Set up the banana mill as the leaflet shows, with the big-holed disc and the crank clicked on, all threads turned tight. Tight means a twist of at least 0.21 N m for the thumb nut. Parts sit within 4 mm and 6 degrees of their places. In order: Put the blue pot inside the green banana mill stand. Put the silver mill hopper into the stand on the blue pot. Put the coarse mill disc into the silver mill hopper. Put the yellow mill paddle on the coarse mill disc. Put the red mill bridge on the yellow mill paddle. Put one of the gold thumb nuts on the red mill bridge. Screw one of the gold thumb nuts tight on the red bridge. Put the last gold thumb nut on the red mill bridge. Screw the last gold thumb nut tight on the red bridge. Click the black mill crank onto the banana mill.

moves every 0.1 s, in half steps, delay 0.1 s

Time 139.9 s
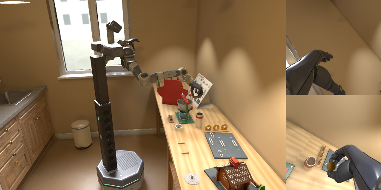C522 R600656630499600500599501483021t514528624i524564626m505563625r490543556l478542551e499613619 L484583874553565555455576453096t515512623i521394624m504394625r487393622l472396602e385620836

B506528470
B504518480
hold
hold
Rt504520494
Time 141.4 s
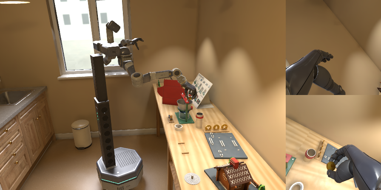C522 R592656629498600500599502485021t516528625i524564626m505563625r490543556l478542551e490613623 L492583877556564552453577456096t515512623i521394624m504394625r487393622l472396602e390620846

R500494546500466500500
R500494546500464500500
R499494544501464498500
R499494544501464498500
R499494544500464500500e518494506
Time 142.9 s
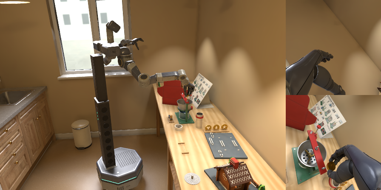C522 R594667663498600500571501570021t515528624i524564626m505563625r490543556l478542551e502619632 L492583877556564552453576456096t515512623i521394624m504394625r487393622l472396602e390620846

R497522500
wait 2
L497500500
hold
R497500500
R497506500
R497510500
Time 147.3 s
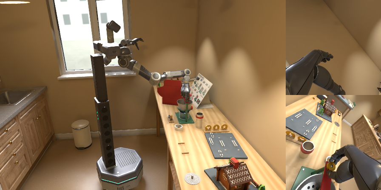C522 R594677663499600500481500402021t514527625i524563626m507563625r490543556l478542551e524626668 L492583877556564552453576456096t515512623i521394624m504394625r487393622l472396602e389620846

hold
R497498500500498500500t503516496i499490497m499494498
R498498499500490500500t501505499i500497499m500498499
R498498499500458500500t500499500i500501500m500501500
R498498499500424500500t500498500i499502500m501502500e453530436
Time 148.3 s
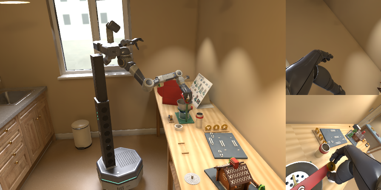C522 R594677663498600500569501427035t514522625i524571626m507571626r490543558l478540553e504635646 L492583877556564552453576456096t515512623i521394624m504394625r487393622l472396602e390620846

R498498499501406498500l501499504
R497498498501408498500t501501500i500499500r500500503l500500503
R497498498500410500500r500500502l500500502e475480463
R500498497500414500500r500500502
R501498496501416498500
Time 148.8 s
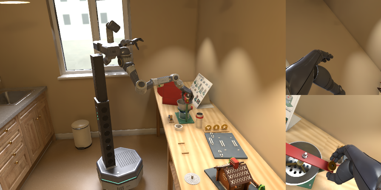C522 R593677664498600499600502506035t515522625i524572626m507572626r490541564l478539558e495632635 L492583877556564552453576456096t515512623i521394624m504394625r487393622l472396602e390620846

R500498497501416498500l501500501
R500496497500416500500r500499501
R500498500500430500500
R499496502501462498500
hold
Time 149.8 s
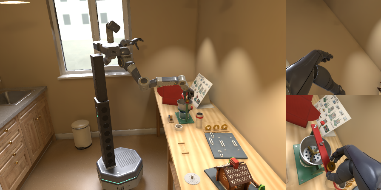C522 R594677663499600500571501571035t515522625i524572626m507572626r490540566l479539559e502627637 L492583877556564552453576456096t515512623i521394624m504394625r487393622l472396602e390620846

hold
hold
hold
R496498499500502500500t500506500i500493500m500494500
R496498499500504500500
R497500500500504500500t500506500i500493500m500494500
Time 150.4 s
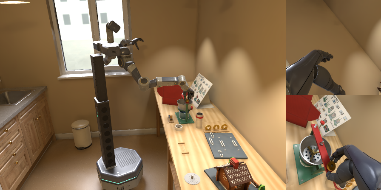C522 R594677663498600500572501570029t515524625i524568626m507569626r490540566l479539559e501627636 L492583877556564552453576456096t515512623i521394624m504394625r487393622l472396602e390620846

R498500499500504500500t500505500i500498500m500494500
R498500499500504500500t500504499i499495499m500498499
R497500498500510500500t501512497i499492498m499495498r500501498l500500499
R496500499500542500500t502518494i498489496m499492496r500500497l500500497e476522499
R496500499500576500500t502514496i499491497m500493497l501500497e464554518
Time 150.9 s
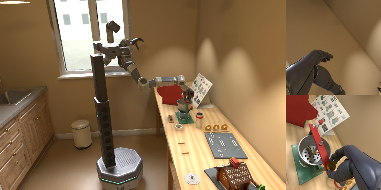C522 R594677663498600500578501563022t515528625i524565626m506566625r490540565l479539559e499630636 L492583878556564552453576456096t515512623i521394624m504394625r487393622l472396602e390620846

R497498498500590500500t502514496r500500497e468568538
R497496498500592500500t503515495i498489497m500493497r500500497l501501498
R497498498500594500500t503518495i498488497m499492497l500500498
R498498499500600500500t503518494i498487496m499491496r500500497l500500498
R498496499500604500500l500500498
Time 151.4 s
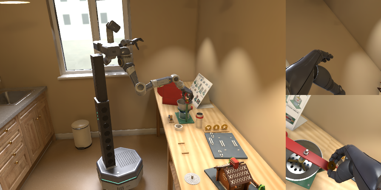C522 R594677663498600501598502483021t515529624i524566626m506565625r490540561l479540555e496642646 L492583878556564552453576456096t515512623i521394624m504394625r487393622l472396602e390620846

R498496499499608502500t502516495i498489496m500493497r500501497l500501498e559494548
R498496499499610502500t502518494i497488496m500492497l500501498
R498496499497610500500t502515496i498490497m500494498r500501498l500501498e579468561
R498496499498610499500t502513496i498491498m500496499r500501498
R498496496500606500500l500501499
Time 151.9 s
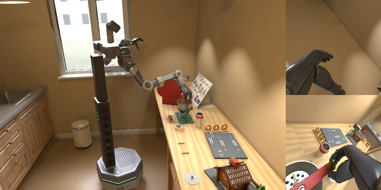C522 R594677664498600501546501411021t515528624i524565625m506564624r490541557l478541552e510639658 L492583878556564552453576456096t515512623i521394624m504394625r487393622l472396602e390620846

R497496498500594500500t503516495m500495498r499501499
R498496499500558500500t503515496i498492498m500496499r499502499
R497496498500520500500
hold
hold
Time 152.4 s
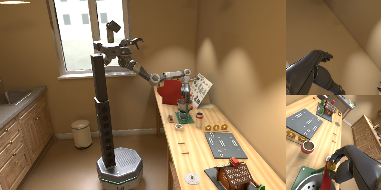C522 R594677664499600500482500402022t515528624i524565626m506564625r490543556l478542551e523630672 L492583878556564552453576456096t515512623i521394624m504394625r487393622l472396602e389620846

R497496498500498500500t501511497i499493498m500497499
R497496498500490500500t500504499i500498499m500499499
R497496498500458500500t500499500i500501500m500501500e476520466
R497496498500424500500t500498500i500502500m500503500
R497498498500408500500t500497500i500503500m500504500
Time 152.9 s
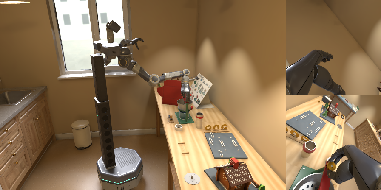C522 R594677663498600500504500400024t515526624i524566626m506565625r490543556l478542551e517634664 L492583878556565552452576456096t515512623i521394624m504394625r487393622l472396602e389620846

R497500498501406498500t500496500i500504500m500505500e433538439
R497502500501406498500t499495500i500506500m500505500r500498504l501498504
R497502500500404500500i500504500r500499504l500499503
R500500500500404500500t500499500r500498507l501498506e444512452
R498498499500406500500t500501500r500500504l500499503
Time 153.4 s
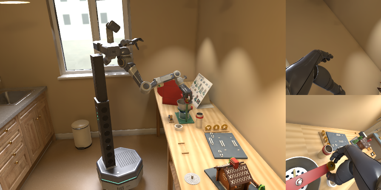C522 R594677663498600500581502441036t515520624i524572626m506571625r490542559l478540554e500642650 L492583877556564552453576456096t515512623i521394624m504394625r487393622l472396602e390620846

R497498498500406500500r500500504l500500503
R498500499501406498500r500500502l500500502e478482463
R500500497501408498500r500500502l501499502
R500498497500410500500l501499502
R500498497502408501500r500500501
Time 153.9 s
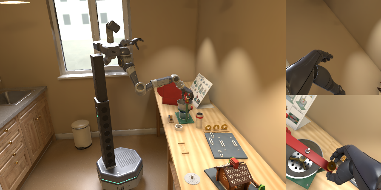C522 R594677663498600499597502525035t515522624i524572626m506572625r490541564l478539559e496637640 L492583877556564552453576456096t515512623i521394624m504394625r487393622l472396602e390620846

R500498500502410501500r500499501
R500496500501440498500
hold
hold
hold
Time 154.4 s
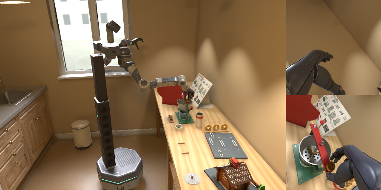C522 R594677663498600500571501570035t515522624i524572626m506572625r490540566l479539559e502632641 L492583877556565552452576456096t515512623i521394624m504394625r487393622l472396602e390620846

R496498499500500500500
Rt500503500i500495499m500497500
R498500499500502500500t500505500i500493499m500496500
Ri500494500m500496500
R497500500500504500500t500504500i500496500m500496500
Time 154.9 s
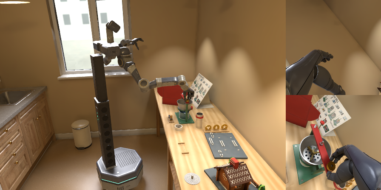C522 R594677663498600500572501570028t515525624i524567625m506569625r490540566l479539559e502632641 L492583877556564552453576456096t515512623i521394624m504394625r487393622l472396602e390620846

R497500500500504500500t500504500i500501500m500496500
R496498499500504500500t500504500m500496500
R496498499500508500500t500499500m500495500
R497500500500540500500t501506498i499495499m500497498e479534514
R497502500500576500500t501511497i499492498m500495497r500500497l501501498e464560533
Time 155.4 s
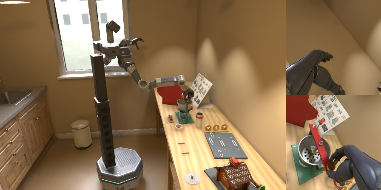C522 R594677663498600500577501564025t515527625i524568625m506565626r490540566l479539559e499635642 L492583877556564552453576456096t515512623i521394624m504394625r487393622l472396602e390620846

R496498499500594500500t502513497
R496498499500598500500t502514496i499493498m500494498r500500497l501500497
R497498500500600500500t503515496i499491498m500492498r500500497l501500497
R497498500500602500500t503517495i498490498m500491497
R498498499498604499500r500500497l500500498
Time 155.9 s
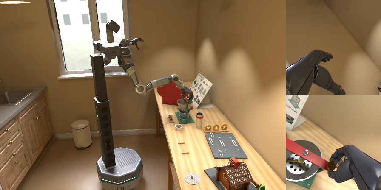C522 R593677663498600501598503481021t514530624i524566625m506565625r490540562l479539556e496646651 L492583878556564552453576456096t515512623i521394624m504394625r487393622l472396602e390620846

R497498500498608499500i498490497r500501497l500500498e556490543
R497498500500610500500t503518494l500500498
R498498499499610502500
R500498500499608502500r500501498l500501498
R498498499500606500500e580442564
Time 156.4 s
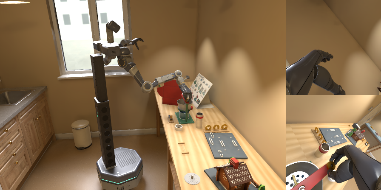C522 R593677664498600500535501406021t515529624i524565625m506564625r490541558l479539553e513639666 L492583878556564552453576456096t515512623i521394624m504394625r487393622l472396602e390620846

R498498499500592500500
R498498499500554500500r500501499l500501499
hold
hold
hold
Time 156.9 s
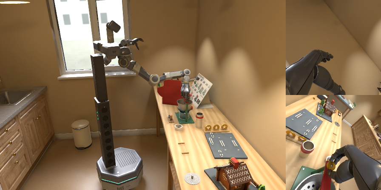C522 R593677664499600500482500402021t515529624i524565625m506564625r490542556l478541551e522631674 L492583878556564552453576456096t515512623i521394624m504394625r487393622l472396602e389620846

R497498498500500500500
Rt502518495m499494498r499501499l500501500
Rt501509498i499496499m500497499
R497498498500498500500t500499500i500501500m501500500r500499500l500499500
R497498498500472500500t500498500i500502500m501502500r501499501l500499500
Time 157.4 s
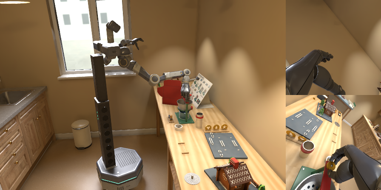C522 R593677664499600500482500402022t515528624i524566625m506564625r490543556l478542551e522631674 L492583878556564552453576456096t515512623i521394624m504394625r487393622l472396602e389620846

R498498496500434500500t500498500i500503500m500503500
R498500496501412498500t500497500i500504500m500504500
R497500498501406498500t500496500m500505500r500499502l501500501e434544442
R497500500500406500500t500496500m500504500l501499503
R497500500500406500500i500501500r499499506l501498504
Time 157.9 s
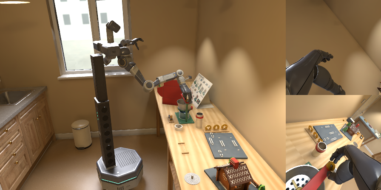C522 R593677663498600500556501417033t515523624i524571625m507570625r491541558l478541552e507643660 L492583877556564552453576456096t515512623i521394624m504394625r487393622l472396602e390620846

R498500499500404500500i500501500r499499504l501499505e441520455
R498500499498404499500m500501500l500500504
R498500499500406500500r500500502l500500502
R498498499501406498500r500500502l500500502
R500498497501406498500r500500502e492476461
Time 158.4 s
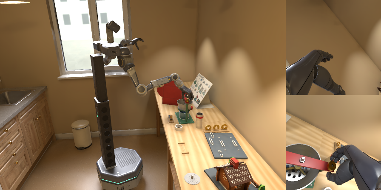C522 R594677664498600500600502492035t515521624i524572625m507572625r490540563l478539557e495645650 L492583878556564552453576456096t515512623i521394624m504394625r487393622l472396602e390620846

R500500497500406500500r500500502l500500502
R500498497500406500500r500500502
R500498497502406501500l501500501
R500496500503430500500
R499496502501468498500
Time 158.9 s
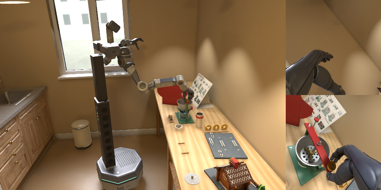C522 R594677664498600500574501568035t515521624i524572625m507572625r490540566l479539560e502635644 L492583877556564552453576456096t515512623i521394624m504394625r487393622l472396602e390620846

hold
hold
R496498499500500500500
Rt500501500
R498500499t500505500i500495500m500495500
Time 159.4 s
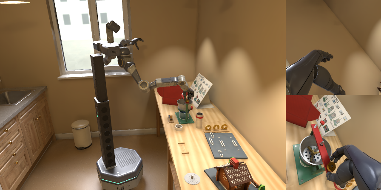C522 R594677664499600500571501570035t515521624i524572625m507572625r490540566l479539560e502635644 L492583877556564552453576456096t515512623i521394624m504394625r487393622l472396602e390620846

R498500499500502500500
R498498499500504500500t500504500i500495500m500495500
R497498500500504500500t500504500i500495500m500495500
R496498499500504500500t500504500i500495500m500495500
R496500499500506500500t501500500i500499500m499500500
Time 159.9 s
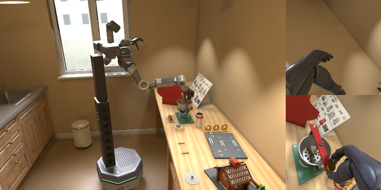C522 R594677664499600500573501568024t515527624i524566626m507566626r490540566l479539560e502635644 L492583877556564552453576456096t515512623i521394624m504394625r487393622l472396602e390620846

R497500500500530500500t501507498i499496498m499497498r500500499l500500499e485526513
R497500498500570500500t502515496i499493498m499493497r500500497l500500497e469556537
R497498498500596500500t503520494i498491497m500491496
R498498499500604500500t503518495m500492497r500500497
R498498499500604500500t503518495i498488497m500491497r500500497l501501498
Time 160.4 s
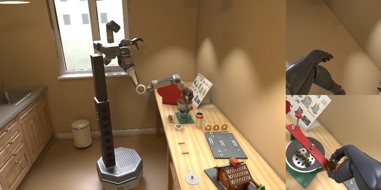C522 R594678664498600501599502510021t514529624i524566625m506565625r490540563l479539557e495646651 L492583877556564552453576456096t515512623i521394624m504394625r487393622l472396602e390620846

R498498499500604500500l501501498
R498498499500606500500r500500497l501501498
R498498499500608500500l500500498
R500498497499610502500i498489497r500501497l500500498e568472542
R500498497499612502500
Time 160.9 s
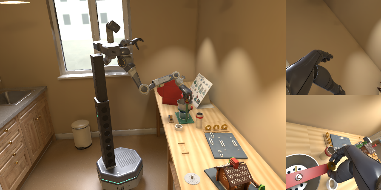C522 R594677664499600501562502422021t514528624i524565625m506564625r490540559l479540554e504646663 L492583878556564552453576456096t515512623i521394624m504394625r487393622l472396602e390620846

R500498497499610502500t503519494i498490497r500501498l500501498
R500498497499604502500
R498498496499592502500
R498498496500554500500m500493497r500501499l500501499
R497498498500518500500
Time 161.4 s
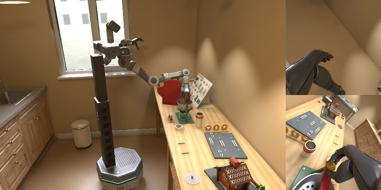C522 R594677664499600500483499401021t514528624i524564625m506563625r490541557l478541552e522633677 L492583878556565552453576456096t515512623i521394624m504394625r487393622l472396602e390620846

hold
hold
R498498496502498501500t502514496i499493498m500495498r500501500
R498498496500490500500t500504499i500498499m500499499r500501500
R498498496500458500500t500499500i500501500m500501500r500499500e472528468
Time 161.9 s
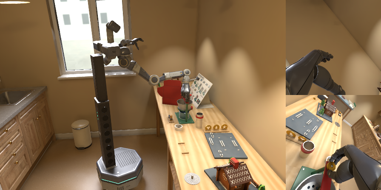C522 R594677663498600500485500401022t514527624i524564625m506563625r490543556l478542551e522634677 L492583878556564552453576456096t515512623i521394624m504394625r487393622l472396602e389620846

R498498496500424500500t500498500i500503500m500503500r500499500
R497498498501408498500t500498500i500504500m500504500
R496500499501404498500t500497500i500505500m500505500l500500501
R497500500500404500500t500496500i500505500m500505500r500498503l500500503e434536454
R499500502500406500500r500499506l501498505
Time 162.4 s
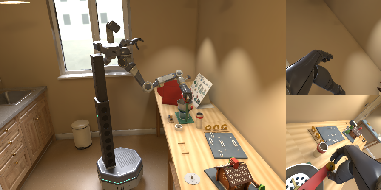C522 R594677663498600500562501421032t514523625i524570625m506570625r491541557l478542552e505646663 L491583877556564552453577456096t515512623i521394624m504394625r487393622l472396602e390620846

R499500502500406500500t500499500l501496504
R498500499500406500500r500500503l501498504e455508463
R498500499501406498500m500501501r500500502l500499503
R497500498501404498500t501500500r500500502l500500502
R497500498500404500500l500500502
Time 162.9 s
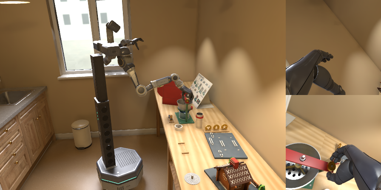C522 R594678664498600500600502500036t514522624i524572625m506572625r491540563l479539558e495648653 L492583878556564552453576456096t515512623i521394624m504394625r487393622l472396602e390620846

R500498497500406500500r499500502
R500498497500406500500r499500502
R498498499503412500500
R499498502503444500500r500500501
R497496500501480498500
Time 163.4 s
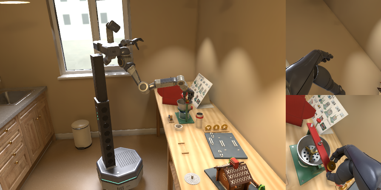C522 R594677664498600500572501569036t515522624i524572625m506572626r490540566l479539559e503638648 L492583877556564552453576456096t515512623i521394624m504394625r487393622l472396602e390620846

hold
R496498499500500500500
hold
hold
R500500500500502500500t500505500i500496500m500495500
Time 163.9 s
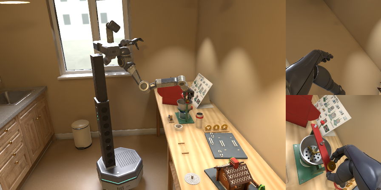C522 R594677664499600500571501570036t515522624i524572625m506572626r490540566l479539559e503638648 L492583877556564552453576456096t515512623i521394624m504394625r487393622l472396602e390620846

R500500500500504500500i500495500m500494500
R497498500500504500500t500505500i500495500m500494500
R496498499500504500500t500505500i500495500m500494500
R496498499500504500500t500505500i500495500m500494500
R497498498500510500500t500501500i500499500m500498499
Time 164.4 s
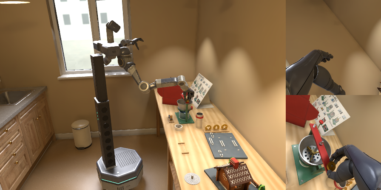C522 R594677664499600500574501568024t515527625i524566626m506565626r490540566l479539559e502638648 L492583877556564552453576456096t515512623i521394624m504394625r487393622l472396602e390620846

R496500499500544500500t501508498i499496499m500495498r500500499l500500499e474522501
R496500499500580500500t502516495i499493497m500492496r500500497l501500497
R496498502500596500500t503520494i498490497m500490496
R496498502500600500500r500500497
R498498503500600500500t503519494i498488497m500488495r500500497l501501497
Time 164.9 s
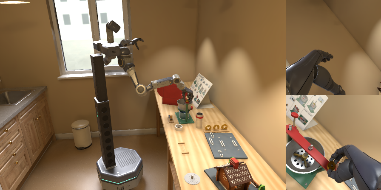C522 R594678664498600500600502505021t515529624i524566625m506565626r490540563l479539557e495647652 L492583877556564552453576456096t515512623i521394624m504394625r487393622l472396602e390620846

R499498504500602500500e519512537
R499498504500606500500r500500497
R499498504500608500500m499489496r500501497l500500498
R500498503499610502500e572468548
R500498503499610502500r500501498l500500498
